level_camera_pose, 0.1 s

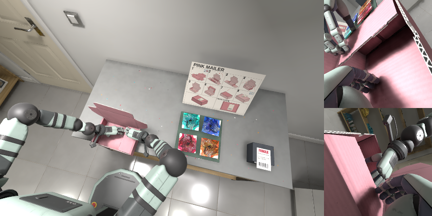R -171 943 231, -15 92 35, -95 -24 22, 63, tips 12 2 105, 18 78 106, 3 77 105, -10 77 102. L -295 1006 240, 2 100 1, -98 2 -19, 78, tips 13 6 104, 17 -84 105, 3 -85 105, -11 -85 102. Base. Camera 1819, 0 92 39, 100 0 0
R457736308485592535405476522063t500500500i500500500m500500500r500500500 L426751310502600501402502481078t500500500i500500500m500500500r500500500 B500500500

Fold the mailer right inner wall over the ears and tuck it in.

R457739308493594533404485525050t500507500i500491500m500492500r500493500 L425754309500600500402500482075t501496501m501498501
